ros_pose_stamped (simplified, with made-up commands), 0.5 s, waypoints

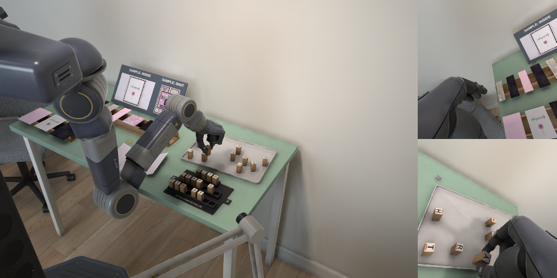R 425 -391 87, 1 0 -100, 85 -52 1, 4, tips 15 33 124, 16 59 125, 6 45 63, -10 41 57, -22 41 51. L 455 330 321, 0 0 -100, -100 0 0, 96, tips 15 12 123, 21 -106 124, 4 -106 125, -13 -107 122, -28 -104 102. Base. Camera -504 -684 801, 78 25 -57, 30 -95 0
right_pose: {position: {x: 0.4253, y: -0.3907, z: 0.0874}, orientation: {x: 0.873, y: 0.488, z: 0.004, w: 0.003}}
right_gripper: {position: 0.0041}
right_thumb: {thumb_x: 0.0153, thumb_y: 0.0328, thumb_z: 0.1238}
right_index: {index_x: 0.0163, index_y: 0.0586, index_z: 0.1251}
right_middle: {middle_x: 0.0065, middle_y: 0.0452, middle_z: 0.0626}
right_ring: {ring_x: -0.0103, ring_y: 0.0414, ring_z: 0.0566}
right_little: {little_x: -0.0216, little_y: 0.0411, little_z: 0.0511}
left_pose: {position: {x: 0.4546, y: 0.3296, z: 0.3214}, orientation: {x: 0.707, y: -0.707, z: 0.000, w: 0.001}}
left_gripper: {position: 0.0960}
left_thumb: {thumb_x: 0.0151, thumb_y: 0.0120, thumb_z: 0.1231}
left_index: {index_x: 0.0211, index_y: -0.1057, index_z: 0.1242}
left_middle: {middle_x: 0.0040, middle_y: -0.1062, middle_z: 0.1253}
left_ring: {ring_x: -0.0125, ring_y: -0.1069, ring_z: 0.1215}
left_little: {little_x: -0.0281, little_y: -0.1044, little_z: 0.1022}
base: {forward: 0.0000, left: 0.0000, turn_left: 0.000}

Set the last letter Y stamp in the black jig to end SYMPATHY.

right_pose: {position: {x: 0.3295, y: -0.4268, z: 0.0852}, orientation: {x: 0.987, y: 0.158, z: 0.000, w: 0.002}}
right_gripper: {position: 0.0000}
right_thumb: {thumb_x: 0.0163, thumb_y: 0.0436, thumb_z: 0.1208}
right_index: {index_x: 0.0174, index_y: 0.0488, index_z: 0.1221}
right_middle: {middle_x: 0.0065, middle_y: 0.0452, middle_z: 0.0624}
right_ring: {ring_x: -0.0103, ring_y: 0.0433, ring_z: 0.0557}
right_little: {little_x: -0.0216, little_y: 0.0420, little_z: 0.0512}
left_pose: {position: {x: 0.4546, y: 0.3296, z: 0.3213}, orientation: {x: 0.707, y: -0.707, z: 0.000, w: 0.001}}
